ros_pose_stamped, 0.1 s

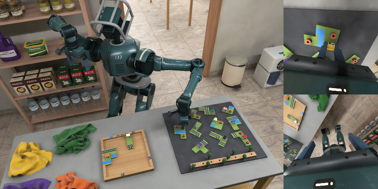R 350 -42 405, 0 0 -100, 0 -100 0, 110. L 213 542 32, 0 0 -100, -89 -46 0, 23. Base. Camera 1008 798 1090, -60 -40 -69, -49 87 -8
right_pose: {position: {x: 0.3497, y: -0.0418, z: 0.4053}, orientation: {x: -1.000, y: 0.000, z: 0.000, w: 0.001}}
right_gripper: {position: 0.1100}
left_pose: {position: {x: 0.2130, y: 0.5425, z: 0.0320}, orientation: {x: -0.854, y: 0.520, z: 0.001, w: 0.001}}
left_gripper: {position: 0.0226}
base: {forward: 0.0000, left: 0.0000, turn_left: 0.000}

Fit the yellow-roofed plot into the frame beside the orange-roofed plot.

left_pose: {position: {x: 0.2130, y: 0.5424, z: 0.0323}, orientation: {x: -0.854, y: 0.520, z: 0.001, w: 0.001}}
left_gripper: {position: 0.0002}
